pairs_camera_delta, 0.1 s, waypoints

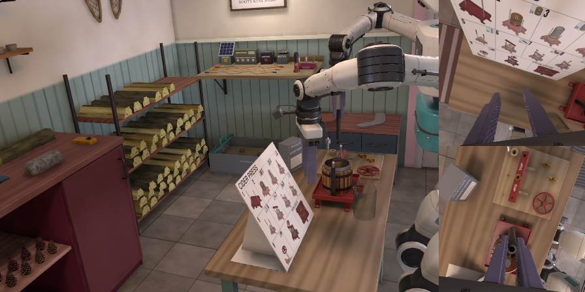R 441 -119 1601, 10 92 37, 96 1 -28, 15. L 261 85 1250, 9 93 36, -2 -36 93, 41. Base. Camera 1445, -9 -93 -36

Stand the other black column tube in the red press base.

R: position x=-2 y=+8 z=-38 rotation rx=-0.7 ry=+0.1 rz=+0.1 grip=-8 | L: position x=+1 y=+0 z=+0 rotation rx=+0.0 ry=+0.1 rz=-0.2 | base forward=+0 left=+0 turn_left=+0.0
